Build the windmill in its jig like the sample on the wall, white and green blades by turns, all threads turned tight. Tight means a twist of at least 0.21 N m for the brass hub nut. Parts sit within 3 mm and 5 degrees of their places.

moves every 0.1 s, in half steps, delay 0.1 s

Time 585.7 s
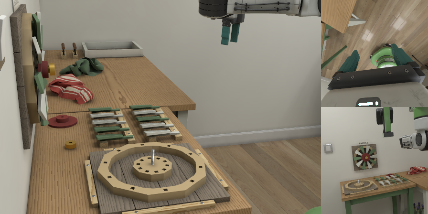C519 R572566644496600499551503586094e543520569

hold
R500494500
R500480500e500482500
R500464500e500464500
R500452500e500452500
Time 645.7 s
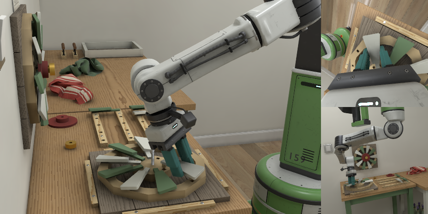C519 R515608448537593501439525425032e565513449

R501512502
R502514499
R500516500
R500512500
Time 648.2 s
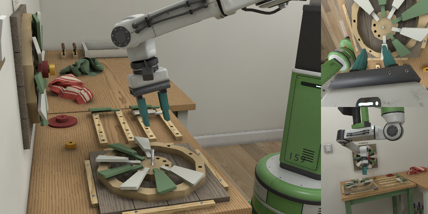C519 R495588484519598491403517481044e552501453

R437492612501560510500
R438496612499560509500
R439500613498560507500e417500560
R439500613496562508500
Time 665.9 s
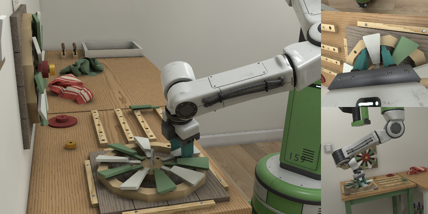C519 R515610475509594534552524418040e590533450

R494432521496502501500e499460485
R486426551491504505500e489460487
R475432582486506509504e472464491
R469446603482508510500e447468494
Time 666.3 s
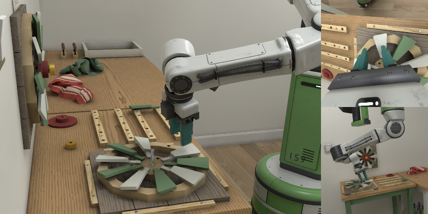C519 R513596483507596529550522416040e587524448

R466460613480510511500
R466472617479510511500
R464480620479510511500
R463488622479510511500e373486536
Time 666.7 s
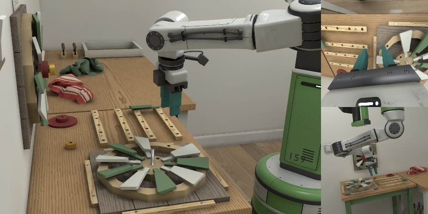C519 R506588507500599513543512410044e568520450

R463492622479510511500e364488552
R465498622478510510500e358496573
R464504620478510510500e359502594
R462510620478510510500e364498609
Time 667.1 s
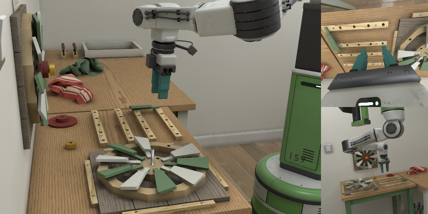C519 R499587529494600499536501407044e545519460

R464516620478510510500
R466526619477510508500
R468534616477510508500
R470548605479508507500e431520639
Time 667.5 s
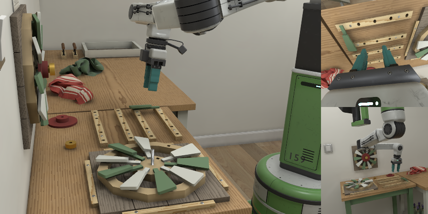C519 R490592558486597481529486405044e514521494

R474558587483508506500e454522621
R483558556489506504500e478526584
R491550530e494526544
R497534509
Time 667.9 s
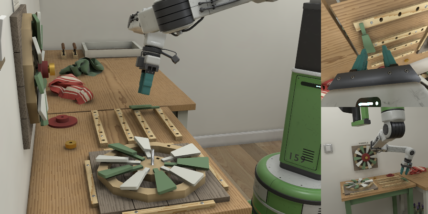C519 R486604574482594471525476406044e508526513

R501518502
R500506500
hold
R500500500
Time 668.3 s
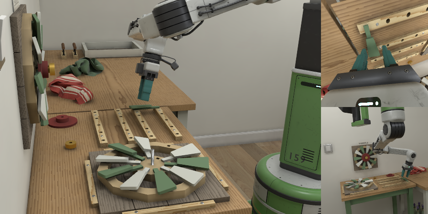C519 R486607575481594471525476406044e508528514

hold
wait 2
R500508500
R502520499
R502532499498500501500
